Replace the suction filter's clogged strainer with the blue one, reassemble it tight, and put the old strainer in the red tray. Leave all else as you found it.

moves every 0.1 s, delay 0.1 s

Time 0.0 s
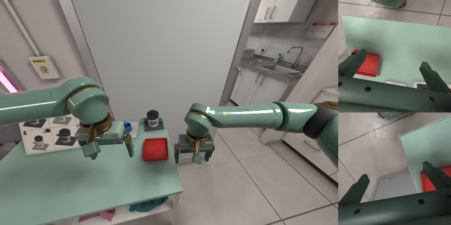C537 R522610317500600499400500492110e593546305 L453587307499600500400499492110e386535281 E496536

hold
B501497500
L500500499 B502491501
R501500500 B504482501
B506472501
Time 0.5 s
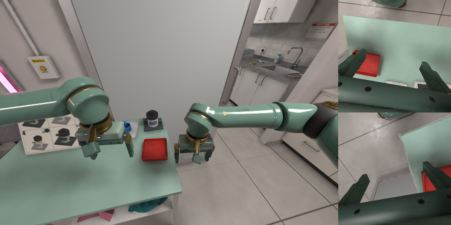C537 R522610317501600499400501492110e593546305 L453587307500600500400500492110e386535281 E496536

B508463502
B510455503
L501499500 B512448503
B514442503
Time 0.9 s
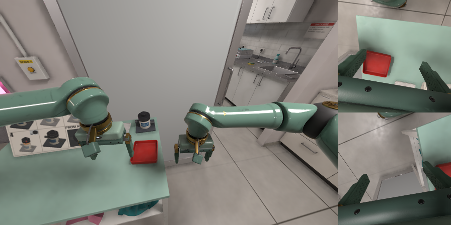C537 R522609317501600499400500492110e590546304 L453587307500600500400500492110e383535280 E496536

B515437504
B515433504
B516430504
B516429504
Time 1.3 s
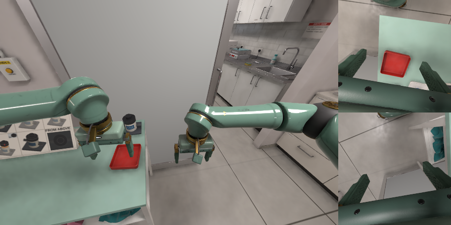C537 R522610317500600499400500492110e589546304 L453587307500600500400500492110e382535280 E496536

B516430504
B516432504
B515436503
B513440503
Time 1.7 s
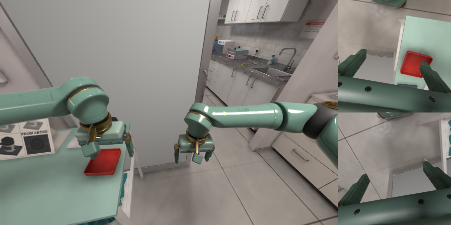C537 R522610317500600499400500492110e589546304 L453587307499600500400499492110e382535280 E496536

B512446503
B511453503
B509461502
B507469502
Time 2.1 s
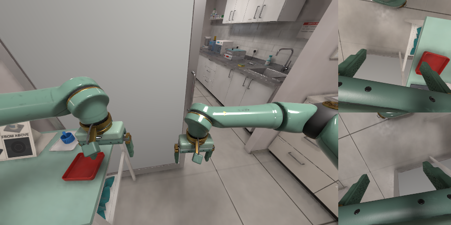C537 R522610317500600499400500492110e590546304 L453587307499600500400499492110e383535280 E496536

B505479501
B503488501
hold
B502500500
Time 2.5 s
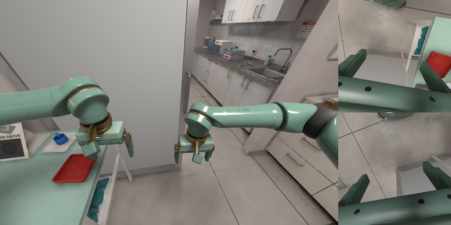C537 R522610317500600499400500492110e592546305 L453587307499600500400499492110e385535280 E496536

B505501500
B508500501
B511499501
B513499502
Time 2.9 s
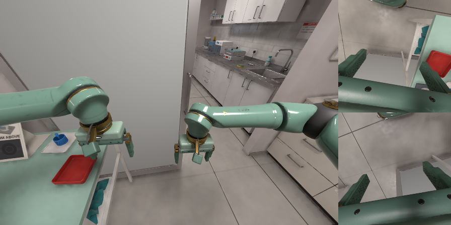C537 R522610317500600499400500492110e593546305 L453587307499600500400499492110e386535280 E496536

B516500502
B518500502
B520499502
B522499503
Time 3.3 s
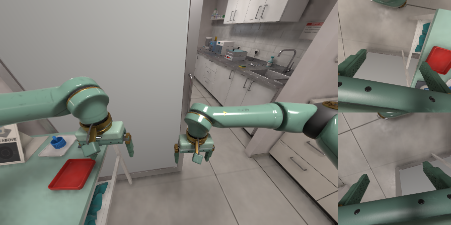C537 R522610317500600499400500492110e593546304 L453587307500600500400500492110e386535280 E496536

B524499503
B526499503
B527499503
B528499503
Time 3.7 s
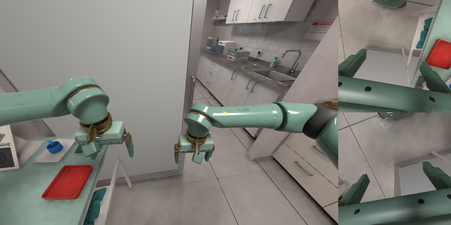C537 R522610317500600499400500492110e593546304 L453587307499600500400499492110e386535279 E496536

B529499504
B529498504
B529498503
B529499503
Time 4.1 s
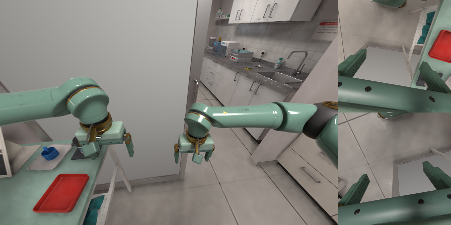C537 R522610317500600499400500492110e593546304 L453587307500600500400500492110e386535279 E496536

B529499504
B528499504
B527499503
B526499503
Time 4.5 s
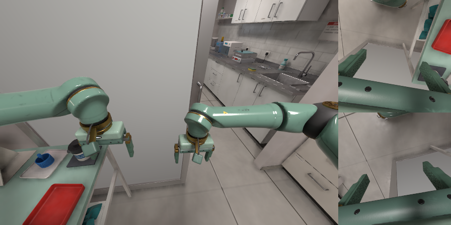C537 R522610317500600499400500492110e593546304 L453587307499600500400499492110e386535279 E496536

B525499503
B523499503
B521499502
B519499502
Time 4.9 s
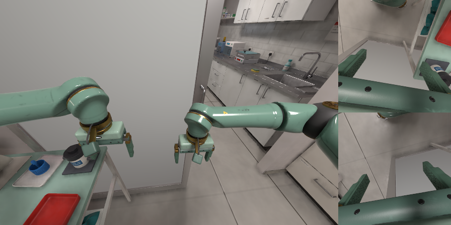C537 R522610317500600499400500492110e593546304 L453587307499600500400499492110e386535279 E496536

B517499502
B515499502
B512499501
B509500501
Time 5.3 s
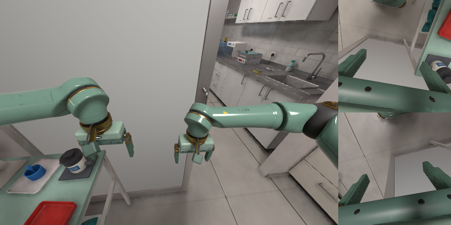C537 R522610317500600499400500492110e593546304 L453587307499600500400499492110e386535280 E496536

B506500501
B504500501
hold
hold
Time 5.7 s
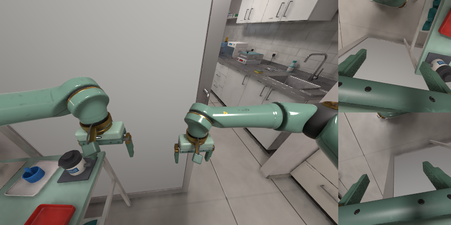C537 R522610317500600499400500492110e593546305 L453587307499600500400499492110e386535280 E496536

hold
E501500
E515502
E543505
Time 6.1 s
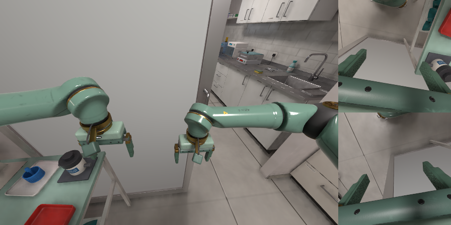C537 R522610317500600499400500492110e593546305 L453587307499600500400499493110e386535281 E496536

E578510
E610514
E631517
E637518
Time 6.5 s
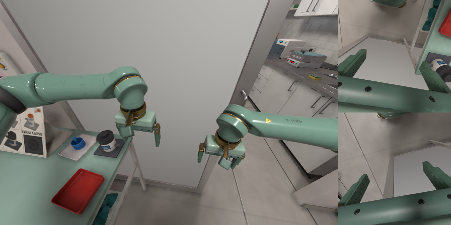C539 R549609306500600499403500524110e612545272 L480586318499600500403499525110e408534315 E515539

E628516
E603513
E567509
hold
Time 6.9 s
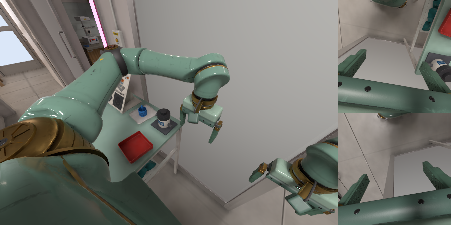C543 R580607272500600499428500569110e618544212 L526585317500600500428499569110e462533350 E544542

hold
hold
hold
hold
hold
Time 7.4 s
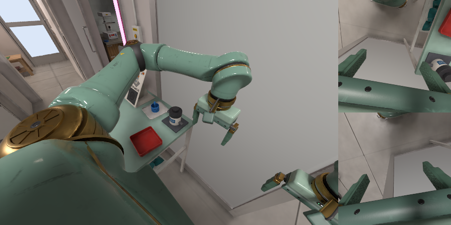C544 R583607266500600499433500574110e617544203 L533585314500600500434499575110e472533352 E549543

L497501507500498500493
L493504517500495500500
L488507529500494500500
L485509538500494500500
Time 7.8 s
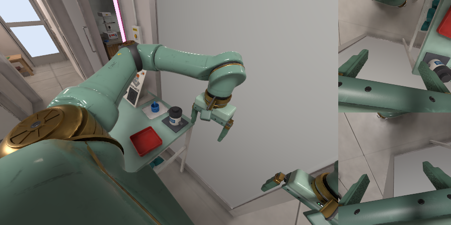C544 R583607266500600499433500574110e617544203 L531586319499600500430500572103e469533353 E549543

L482510546500494500500
L480511549501494500500
L480511551501494500500
L480511550501494500500
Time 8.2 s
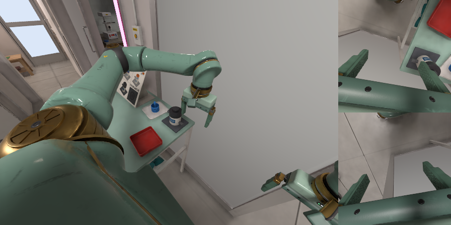C544 R583607266500600499433500574110e617544202 L524590338500600500424500566103e455535353 E549543

L480511550501494500500
L480511550501494500500
L480512551501494500500
L480513550501494500500
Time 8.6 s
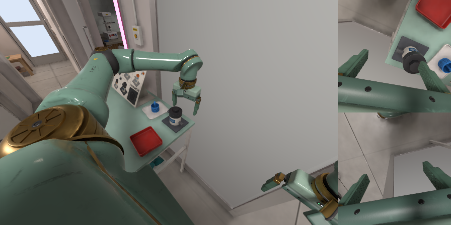C544 R583607266500600499433500574110e617544202 L516595359500600500419500559103e445537352 E549543

L482513546501494500500
L484514540501494500500
L489514527501494500500
L494512516501494500500
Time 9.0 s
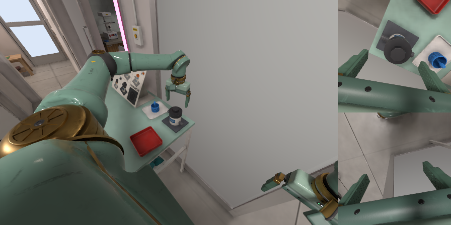C544 R583607266500600499433500574110e617544202 L509601377500600499414500552103e441540351 E549543

L498507506
hold
hold
hold
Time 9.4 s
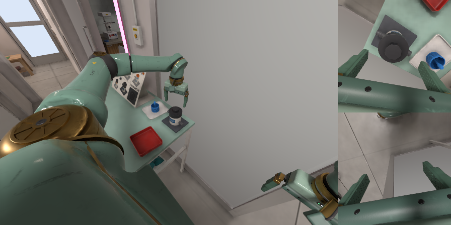C544 R583607266500600499433500574110e617544202 L508604380500600500412500548103e441541351 E549543

L500499500
hold
L500499500
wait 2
L502508499500503500494
L502520499499507500500
L501534499499509501500
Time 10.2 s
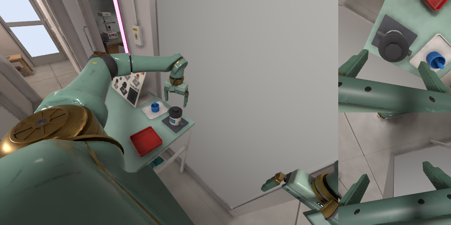C544 R583607266500600499433500574110e617544203 L509605380500600500413500549097e442541352 E549543

L500541500500509501500
L500536500500509500500
L500525500500509499500e506502501
L499512499e503496501
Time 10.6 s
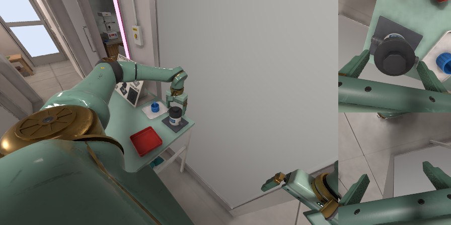C544 R583607266500600499433500574110e617544202 L509620380499600499420500560097e445546352 E549543

hold
L500500500500500500500
L500499500
L500499500500500500460
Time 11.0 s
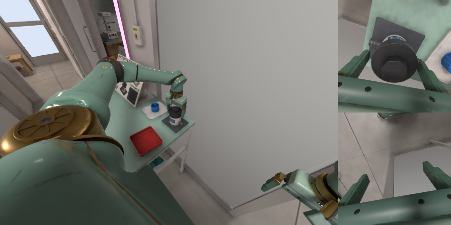C544 R583607266500600499433500574110e617544202 L509623380500600499423501564097e446545352 E549543

L500499500500500500460
L499500500500500500460
L499499500500500500490
L499500500500496500490
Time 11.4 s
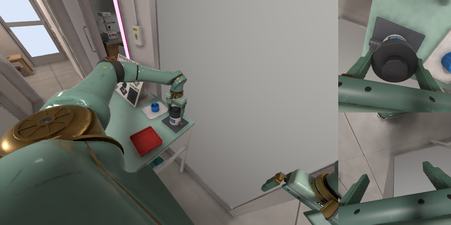C544 R583607266500600499433500574110e617544203 L509623380500600499423501564081e446545352 E549543

L500500500500478500490
L500501500500458500500
L500501499501446500500
L500501499501444501500
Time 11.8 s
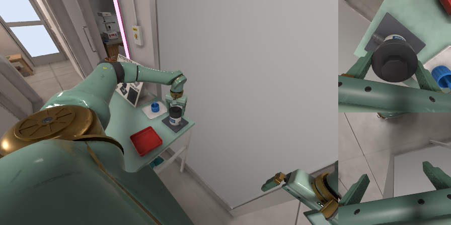C544 R583607266500600499433500574110e617544203 L509623380500600499404500529081e446546352 E549543

L500501499500444501500
L500501499500445501500
L500501499500445501500
L500501499500445501500
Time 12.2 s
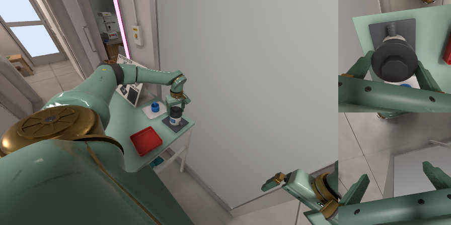C544 R583607266500600499433500574110e617544203 L509623380500600499413500451081e445548352 E549543

L500501499500445501500
L500501499500445501500
L500501499500444501500
L500501500500445501500
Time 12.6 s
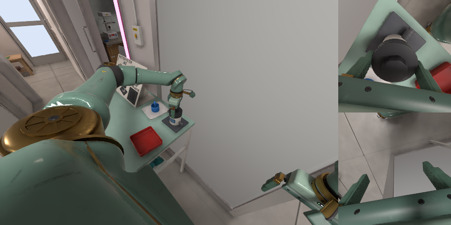C544 R583607266500600499433500574110e617544203 L509622380500600500474500403081e445549352 E549543

L500501500500445500500
L500501500500445500500
L500501500500445500500e501501500
L500501500500445500500
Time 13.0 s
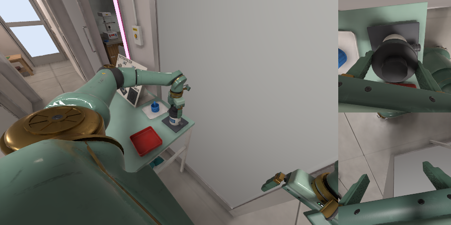C544 R583607266500600499433500574110e617544203 L509622380500600499551500414081e444551351 E549543

L500501500500444500500
L500501500500444500500
L500501500500445500500
L500501500500445501500
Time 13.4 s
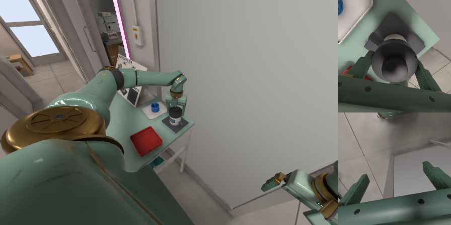C544 R583607266500600499433500574110e617544203 L509622380500600499597500477081e444553351 E549543

L500501500500445501500
L499501500500445501500
L499501500500445501500
L499501500500445501500
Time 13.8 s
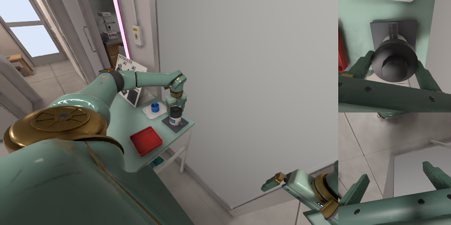C544 R583607266500600499433500574110e617544203 L509622380501600499584500554081e444555351 E549543

L499501500500445501500
L499500500500444501500
L499500500500445501500
L499500500500445501500
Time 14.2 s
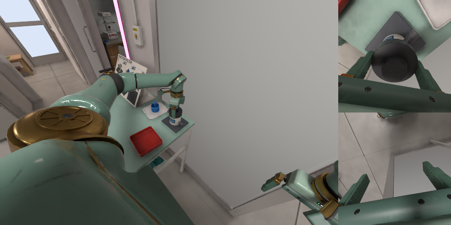C544 R583607266500600499433500574110e617544203 L509622380501600499519500598081e443557350 E549543

L499500499500445501500
L499500499500447501500
L499500499500458501500
L499501499500471501500
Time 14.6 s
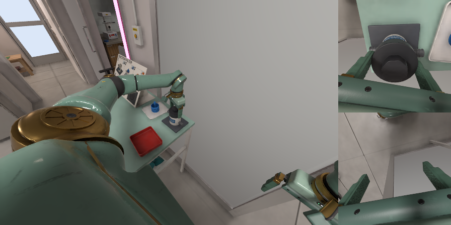C544 R583607266500600499433500574110e617544202 L509622380500600500446501584081e443560349 E549543

L500501499500477501500e502518495
L499501498500479501500e505532491
L499501498500480501500e507538487
L499501498500487501500
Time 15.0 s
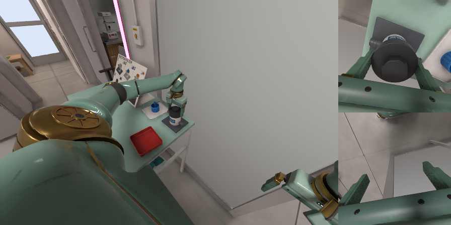C544 R583607266500600499433500574110e617544202 L509622380500600499421500561081e444567347 E549543

L499501498500494500500
hold
hold
L499501498500501501514
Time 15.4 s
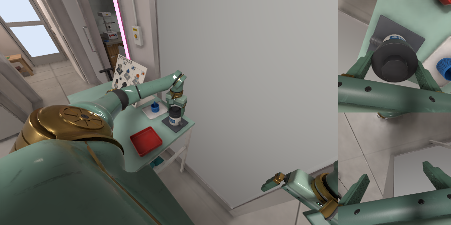C544 R583607266500600499433500574110e617544202 L509622380500600499416501554081e445572345 E549543

hold
hold
hold
L500500500500504500500
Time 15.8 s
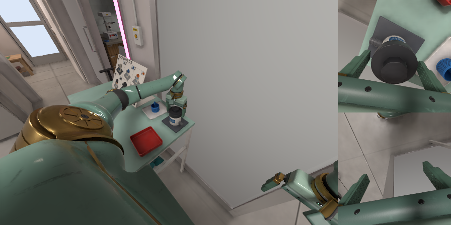C544 R583607266500600499433500574110e617544203 L509622380499600499416500554095e445573346 E549543

L501499501500522499500
L500498501499542499500
L500498501499553499500
L500499500500555500500
